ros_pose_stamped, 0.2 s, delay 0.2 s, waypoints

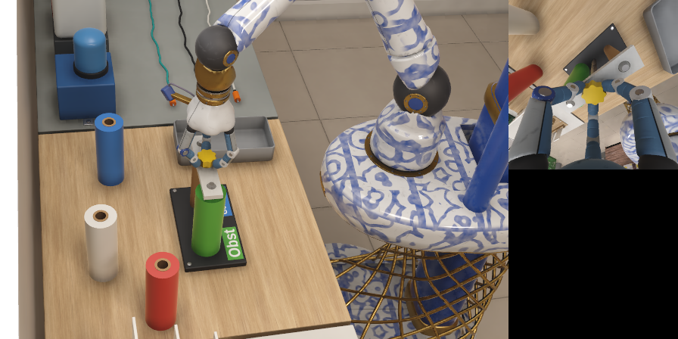R 487 113 208, 1 1 -100, -88 -47 -1, 29, tips 0 -22 145, 21 11 146, -19 11 145. Base. Camera 597 1152 1212, -14 -70 -70, -99 9 11
pose: {position: {x: 0.4873, y: 0.1125, z: 0.2078}, orientation: {x: -0.857, y: 0.515, z: -0.001, w: 0.005}}
gripper: {position: 0.0286}
thumb: {thumb_x: 0.0000, thumb_y: -0.0220, thumb_z: 0.1452}
index: {index_x: 0.0207, index_y: 0.0106, index_z: 0.1456}
middle: {middle_x: -0.0189, middle_y: 0.0105, middle_z: 0.1451}
base: {forward: 0.0000, left: 0.0000, turn_left: 0.000}

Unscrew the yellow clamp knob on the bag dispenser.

pose: {position: {x: 0.4871, y: 0.1105, z: 0.2118}, orientation: {x: -0.716, y: 0.698, z: -0.002, w: 0.006}}
gripper: {position: 0.0343}
thumb: {thumb_x: 0.0000, thumb_y: -0.0245, thumb_z: 0.1455}
index: {index_x: 0.0242, index_y: 0.0123, index_z: 0.1449}
middle: {middle_x: -0.0220, middle_y: 0.0126, middle_z: 0.1447}
base: {forward: -0.0001, left: -0.0001, turn_left: 0.000}
